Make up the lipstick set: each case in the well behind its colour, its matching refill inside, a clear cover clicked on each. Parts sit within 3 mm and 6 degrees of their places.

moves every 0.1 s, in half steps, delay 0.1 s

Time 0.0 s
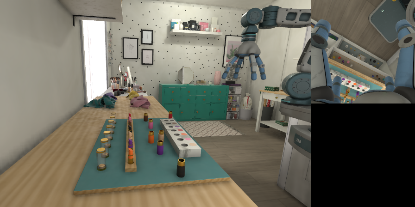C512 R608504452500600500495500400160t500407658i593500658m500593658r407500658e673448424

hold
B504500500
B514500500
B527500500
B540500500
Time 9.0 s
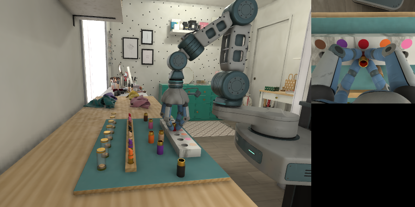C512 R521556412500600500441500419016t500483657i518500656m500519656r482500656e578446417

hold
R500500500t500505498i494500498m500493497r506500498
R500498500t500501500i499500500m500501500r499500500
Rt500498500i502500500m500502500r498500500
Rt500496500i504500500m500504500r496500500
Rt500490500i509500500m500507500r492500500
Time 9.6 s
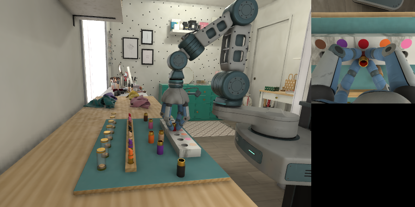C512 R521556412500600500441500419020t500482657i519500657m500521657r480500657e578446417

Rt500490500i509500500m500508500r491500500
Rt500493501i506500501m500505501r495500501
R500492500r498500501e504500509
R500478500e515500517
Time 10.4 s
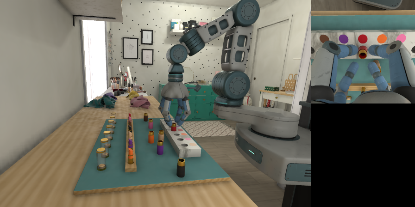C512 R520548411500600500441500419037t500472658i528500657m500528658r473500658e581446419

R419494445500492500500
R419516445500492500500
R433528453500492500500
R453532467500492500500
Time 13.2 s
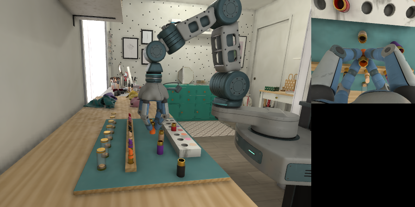C512 R500548397500600500448500414016t500483658i518500657m500519658r482500657e560448410

R563442509500506498500
R575464513500506498500
R579488514500506498500
R571506513500506498500
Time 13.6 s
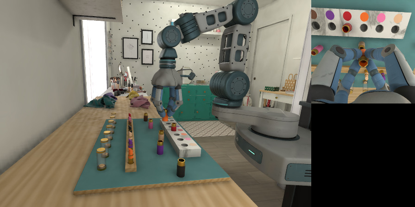C512 R513537399499600500445500417016t500483658i518500657m500519658r482500657e577446415

R551514509500506498500
R531514506500506498500
R514508502
R504504501
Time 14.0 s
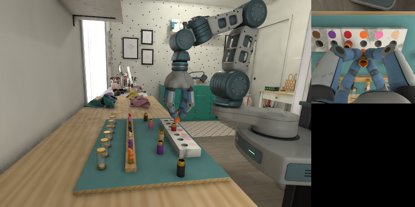C512 R523540401500600500441500419016t500483658i518500657m500519658r482500657e587447418

hold
R500500500
R500500500
R502514500
R502532500
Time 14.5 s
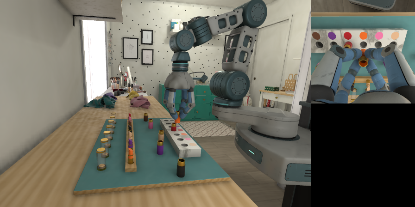C512 R523540401500600500441500419016t500483658i518500657m500519658r482500657e587447418

R500548500e473494505
R500554500e463492512
R502546502e468494508
R500534500e479498502
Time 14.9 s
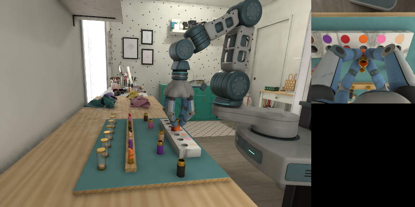C512 R523549401501600501441501419016t500483658i518500657m500519658r482500657e582446419

R500526500e484500501
R500524500e484500501
R500516500
hold
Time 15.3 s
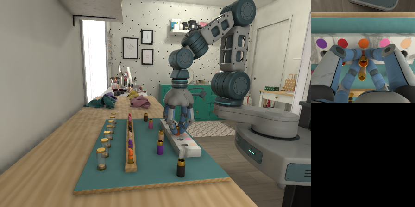C512 R523556401500600500441500419016t500483658i518500657m500518658r482500657e577446419

hold
R500500500t500509496i489500495m499486494r512500494
Rt500503499i496500498m500495498r505500498
R500500500t500499500i501500500m500501500r499500500
Rt500497500i503500500m500503500r497500500
Rt500495500i505500500m500505500r495500500
Rt500489499i511500499m500510499r489500499
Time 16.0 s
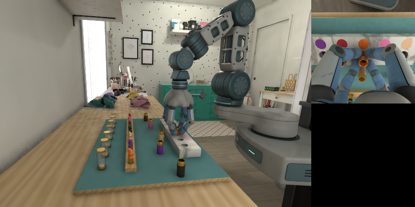C512 R523556401500600500441500419021t500481658i520500657m500521658r480500657e577446419

Ri508500500m500508499r492500500
R500490500t500494499i505500500m500504499r495500500
R500476500t500499500m500501500e514500515
R492458499e517500519
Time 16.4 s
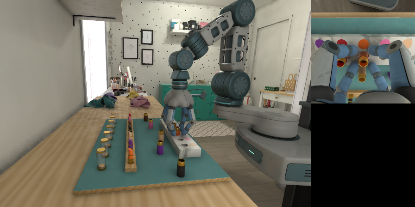C512 R523554401500600500441500419038t500471657i528500657m500528657r472500657e578446420

R484444499e516500513
R460456495e491500496
R436490493e449502479
R430520493e430504473
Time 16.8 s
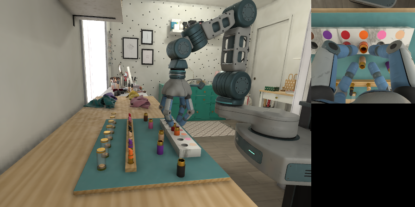C512 R518545400500600500441500419037t500472657i528500657m500528658r472500657e575446420

R444530494
R468524496500500502500
hold
R498502500
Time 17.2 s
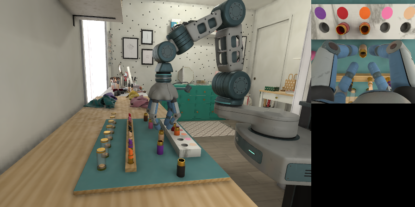C512 R508550399501600500441501419037t500472657i528500657m500528658r472500657e566447417

hold
hold
R500512500
R502524502
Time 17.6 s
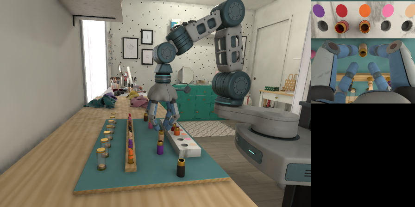C512 R508551399500600500441500419037t500472657i528500657m500528658r472500657e566448417

R502522502
R500514500t500504500i496500500m500495500r504500500
R500512500
R500516500t500505500m500495500r505500500
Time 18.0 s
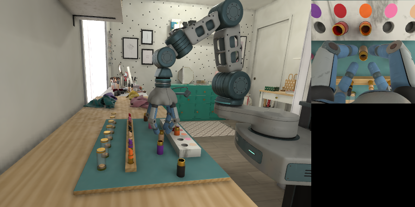C512 R508554399500600500441500419036t500473657i528500657m500528658r472500657e564448416

R502512500t500505500i496500500m500495500r505500500
Rt500504500i496500500m500495500r505500500
R500500500t500505500m500495500r505500500
Rt500505500i496500500m500495500r505500500
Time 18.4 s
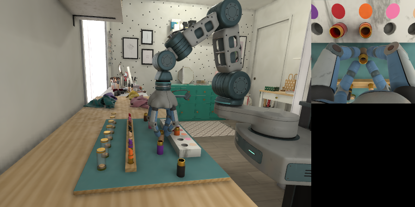C512 R508557399500600500441500419022t500479657i522500657m500521658r479500657e563448416

Rt500505500i496500500m500495500r505500500
R500494500t500505500i496500500m500495500r505500500
R500484500t500499500i496500501m500499500r500500499
R500470498i496500501r500500499
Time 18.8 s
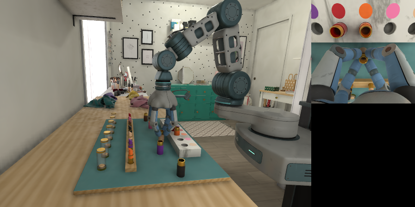C512 R508556399500600500441500419016t500483658i518500657m500518659r483500658e564448416

R505456495t500504498i498500499m500494497r505500498
R513442484t500509497i493500496m500488495r511500496
R526432470t500511496i489500493m500485493r514500494
R538436456i487500493m500484492r515500493
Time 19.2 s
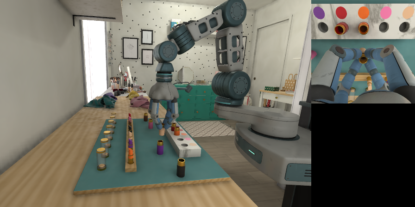C512 R510546397500600500441500419014t500484658i517500657m500517658r483500658e572446418

R548450446t500510495i487500493m500482491r516500492
R554468439t500511495i487500493
R554484439
R548498446
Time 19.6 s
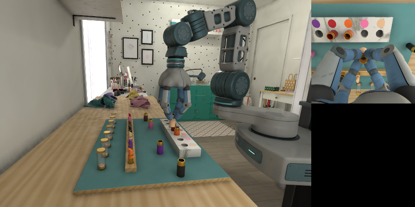C512 R520536385499600500441500419013t500485658i516500657m500517658r484500657e580446419

R538508460
R523510474
Rt500509495i490500495m500485492r514500493
Rt500508496i492500496m501487494r512500494
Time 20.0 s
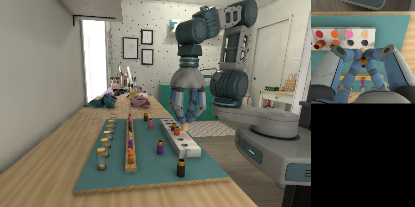C512 R526537378500600500441500419013t500485658i516500657m500517658r484500657e580446419

hold
hold
R500518502502500500500i492501496m501486493
R500534502506500503500
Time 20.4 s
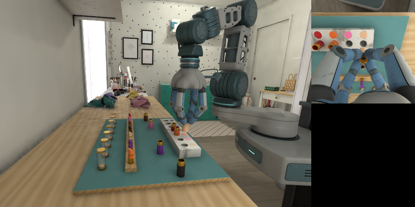C512 R527538378500600500441500419014t500484658i517500657m500517658r484500657e579446419

R500550500
R500554500t500509495i490501495m501485492r514501493
R500546500t500510495i489501494m501483491r515501492
R500532500t500511494i488501493m501482490r517501491
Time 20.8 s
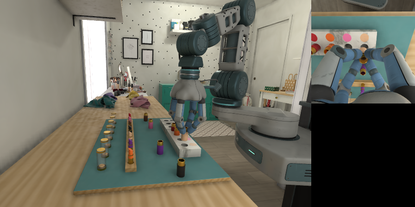C512 R527547378499600503441502419013t500484658i517500657m500517658r484500657e576446416

R500526500i488501494m501482490r517501491
R500526502i488501494m501482491r516501492
R500526502i486500493m500483491r515500493
hold
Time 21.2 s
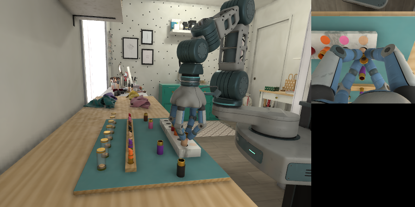C512 R527551377498600502442501419013t500485656i518500657m500517658r486500656e574446414

hold
hold
R497510506
R497492508498500498500
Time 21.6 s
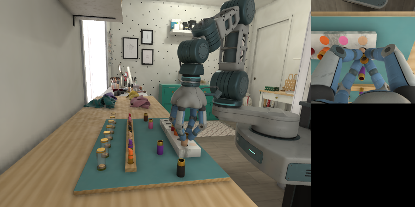C512 R527551377498600503442501419013t500485656i518500657m500517658r486500656e574446414

R497466506e512500523
R500440502496500497500
R502436500496500497500
R500452500
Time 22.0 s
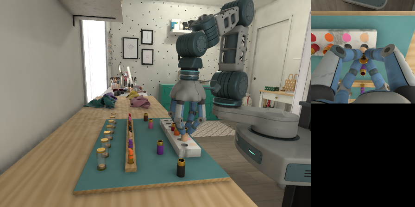C512 R527542378499600501441500419013t500485657i517500657m500517658r484500657e578446419

R500474500t500511495i487500493r516500491
R500490500
hold
Rt500509496i490500495m499485493r514500493
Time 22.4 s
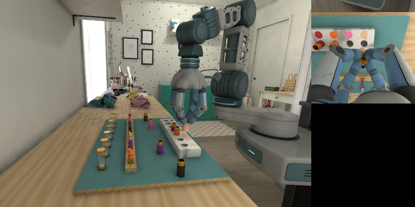C512 R527537378500600500441500419013t500485657i517500657m500517658r485500657e579446420

Rm499485493
R500508500m499485493
R500524500500500502500m499485492r515500492
R500542500
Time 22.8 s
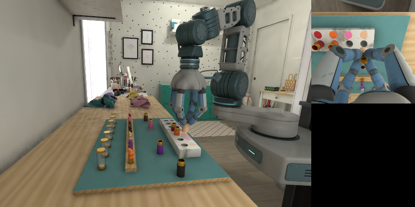C512 R526540378499600500442500419013t500484657i517500657m500517658r484500657e579446419

R500554500500500502500
R500552500t500511495i488500494m499483491r516500491
R500538502m499483491r517500491
R500528502m499483491
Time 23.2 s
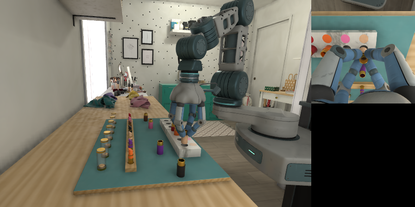C512 R526550378499600500442500419013t500485657i517500657m500517658r485500657e575446416

R500526500m499483491
R500522500m499483491r517500490
Rt500510496i490500496m499485493r515500492
Rt500510495i490500495m499485492
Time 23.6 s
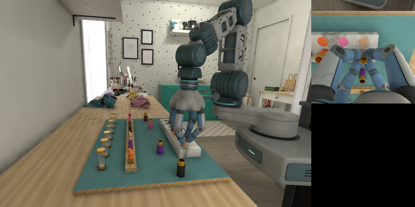C512 R526553378498600500441499419013t500485657i517500657m500517658r485500657e573446415

Rt500511494i488500494m498483491r517500490
Rm498483491
Rt500508496i491500496m499487494r513500493
R500500500t500503499i497500499m500496498r504500498
Rt500499500i501500500m500501500r499500500
Rt500497500i503500500m500503500r497500500
R500500500t500495500i505500500m500505500r495500500
Rt500487500i513500500m500512499r488500500
Rt500489500i510500500m500510499r490500500
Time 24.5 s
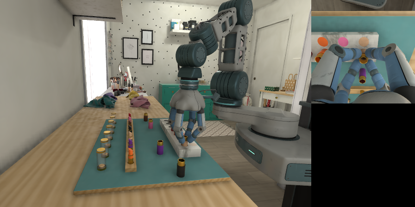C512 R526553378499600500441499419021t500480657i521500657m500521658r480500657e573446415

Rt500493500i505500500m500506499r493500500
R500494500t500499500
R500482500
R499470494
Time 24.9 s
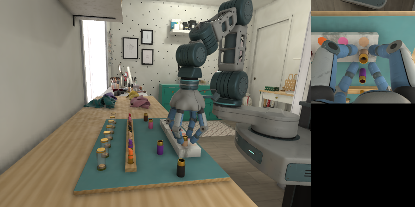C512 R526553378499600500441499419038t500471657i528500657m500528657r472500658e573446415

R496460479
R489462457
R483476434500500498500
R482492420
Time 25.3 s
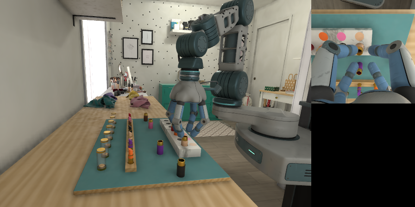C512 R525546374498600500442499419038t500472657i528500657m500528657r472500658e575446415

R481506415
R482514418
R483520424
R485522436498500500500
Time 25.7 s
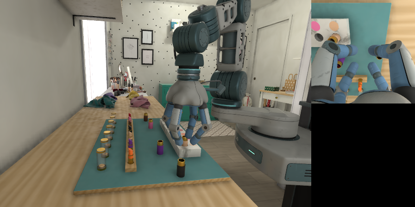C512 R522546357500600501442500419037t500472657i528500657m500528657r472500658e566447403

R488522453
R493516472
hold
hold
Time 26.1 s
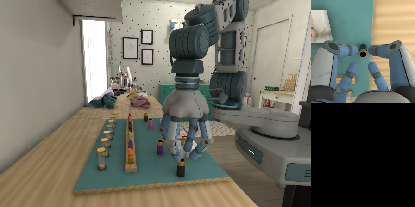C512 R519550346500600500442500419037t500472657i528500657m500528657r472500658e559448393

R500500502
hold
hold
R499504504
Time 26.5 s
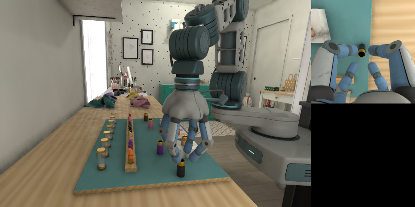C512 R519550346500600500442500419037t500472657i528500657m500528657r472500658e560448393

R499510506
R499514506
R500518502
R500522500
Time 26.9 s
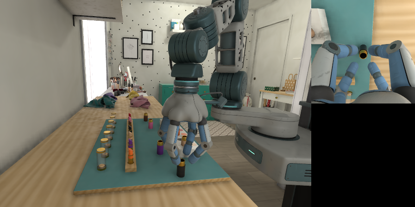C512 R519553347500600500441500419037t500472657i528500657m500528657r472500658e559449393

R500526500t500505500i496500500m500496500r505500500
R500526500
R500522500t500505500m500496500r505500500
R500514500t500505500i496500500m500496500r505500500
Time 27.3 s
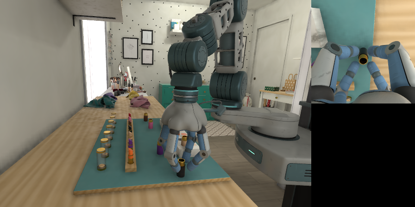C512 R519558347500600500442500419029t500477658i524500657m500525657r476500658e557450390

Rt500505500i496500500m500496500r505500500
Rt500505500m500496500r505500500
Rt500505500i496500500m500496500r505500500
Rt500505500i496500500m500496500r505500500
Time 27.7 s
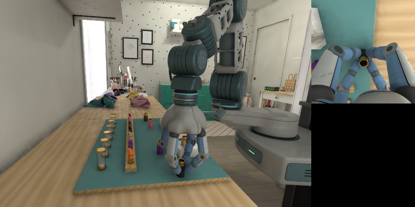C512 R519559347500600500442500419021t500482658i521500657m500521657r481500658e556450390

R500494500t500501500m500500501r501500500
R500482500t500503499i498500499m500497499r504500498
R500468510t500506496i492500496m500490495r510500495
R499454526t500510495i487500493m500484492r516500492
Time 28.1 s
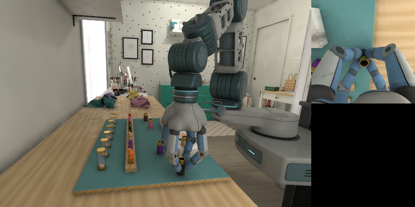C512 R519556347500600500442500419018t500483658i519500657m500520658r482500658e558449392

R499448551t500511494i486500492r516500491
R496448577t500510495i486500493m500485492
R497456595r515500492
R497464605
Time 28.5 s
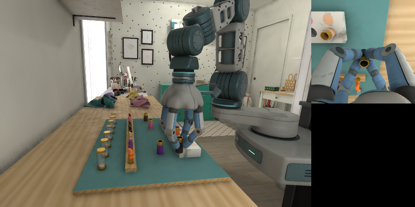C512 R518546359499600499442499419016t500484657i519500656m500519657r483500657e564447401

R497472607
R497478609e538498560
R497484609
R496486611
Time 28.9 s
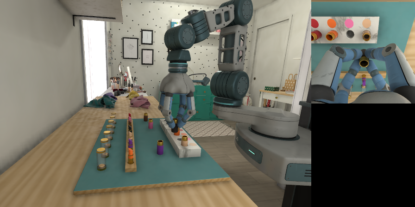C512 R518541382500600499442499419016t500484657i519500656m500519657r483500657e573446415

R495490609
R497492609
R498494611
R496496611
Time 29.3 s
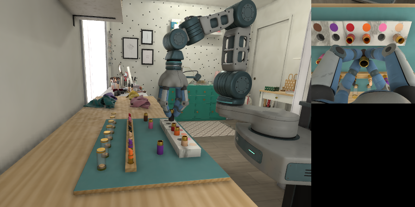C512 R517538405500600499442499419016t500484657i519500656m500519657r483500657e581446423

R496498611
R496500611
R497502607
R496506599
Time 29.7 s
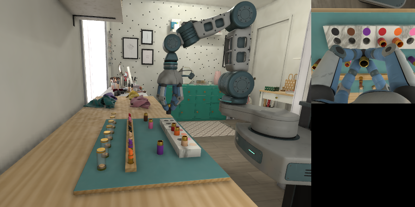C512 R516538431500600499442499419016t500484657i519500656m500519657r483500657e583446429

R497508585
R497508564
R498506542
hold
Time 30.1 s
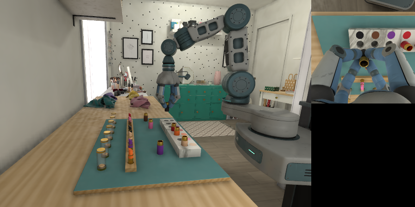C512 R516540445500600499442499419016t500484657i519500656m500519657r483500657e581447432

R499500504
hold
hold
R500516500
